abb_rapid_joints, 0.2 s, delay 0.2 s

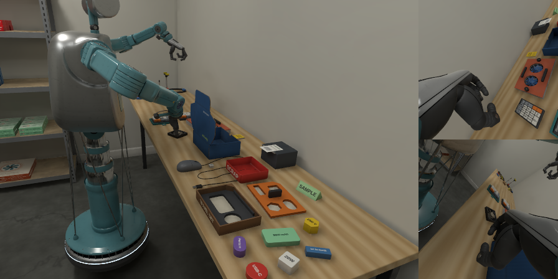R joints 71 76 -96 120 94 -32 -54, 366 -245 892, 18 1 -98, 13 99 4, 12, tips 18 28 107, 18 66 108, 6 43 74. L joints 94 64 -66 105 82 -75 20, 521 299 1163, 3 -1 -100, -94 35 -3, 12, tips 18 -28 106, 17 -66 108, 7 -43 74. Torso joints 342. Base. Camera 76 -1428 1358, 33 86 -38, 94 -35 3
T_ROB_R: MoveAbsJ [70.6,76.2,-95.5,120.4,94.3,-32.2,-54.3], vmax, fine, tool0;
T_ROB_R: g_MoveTo 12.1;
T_ROB_R: Set_thumb [17.8,27.5,106.7];
T_ROB_R: Set_index [17.7,65.8,108.0];
T_ROB_R: Set_middle [6.0,43.5,74.1];
T_ROB_L: MoveAbsJ [93.6,64.3,-65.7,105.0,81.6,-75.2,20.2], vmax, fine, tool0;
T_ROB_L: g_MoveTo 11.7;
T_ROB_L: Set_thumb [17.6,-27.8,106.2];
T_ROB_L: Set_index [17.4,-66.0,107.8];
T_ROB_L: Set_middle [6.7,-43.0,74.2];
Set_torso [342.4];
Set_base [0.0,0.0,0.0];

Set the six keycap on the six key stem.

T_ROB_R: MoveAbsJ [65.7,84.6,-89.5,105.0,124.9,-41.5,-99.8], vmax, fine, tool0;
T_ROB_R: Set_thumb [18.0,28.0,107.1];
T_ROB_R: Set_index [18.0,65.6,107.9];
T_ROB_R: Set_middle [5.9,43.2,73.9];
T_ROB_L: MoveAbsJ [93.6,64.2,-65.7,105.0,81.6,-75.3,20.2], vmax, fine, tool0;
T_ROB_L: Set_thumb [17.8,-27.9,107.0];
T_ROB_L: Set_index [17.8,-65.5,107.8];
T_ROB_L: Set_middle [6.7,-43.0,74.3];
